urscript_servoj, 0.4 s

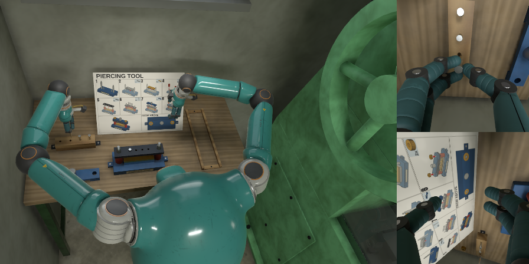R joints 98 58 -77 102 86 -77 -105, 527 -135 203, 33 6 -94, -93 16 -32, 60, tips 0 -39 145, 12 38 147, -12 38 146. L joints 82 57 -63 68 89 -93 19, 568 306 136, 1 -2 -100, -99 16 -1, 0, tips 0 7 146, 12 -11 147, -12 -7 146. Torso joints 486. Base. Camera -326 287 1216, 52 -37 -77, -38 -91 18
servoj([1.7112, 1.0192, -1.3370, 1.7752, 1.4944, -1.3404, -1.8358]) # right
rq_move(133) # right
set_thumb([0.000, -0.039, 0.145]) # right
set_index([0.012, 0.038, 0.147]) # right
set_middle([-0.012, 0.038, 0.146]) # right
servoj([1.4270, 0.9930, -1.1002, 1.1879, 1.5451, -1.6178, 0.3328]) # left
rq_move(255) # left
set_thumb([0.000, 0.007, 0.146]) # left
set_index([0.012, -0.011, 0.147]) # left
set_middle([-0.012, -0.007, 0.146]) # left
set_torso([0.486])
set_base([0.000, 0.000, 0.0000])

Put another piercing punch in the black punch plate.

servoj([1.7125, 1.0200, -1.3363, 1.7760, 1.4945, -1.3412, -1.8355]) # right
rq_move(131) # right
set_thumb([0.000, -0.040, 0.145]) # right
set_index([0.012, 0.039, 0.147]) # right
set_middle([-0.012, 0.039, 0.146]) # right
servoj([1.4822, 1.0130, -1.0928, 1.4728, 1.6027, -1.6718, 0.6191]) # left
set_thumb([0.000, 0.002, 0.143]) # left
set_index([0.012, -0.005, 0.145]) # left
set_middle([-0.012, -0.004, 0.145]) # left
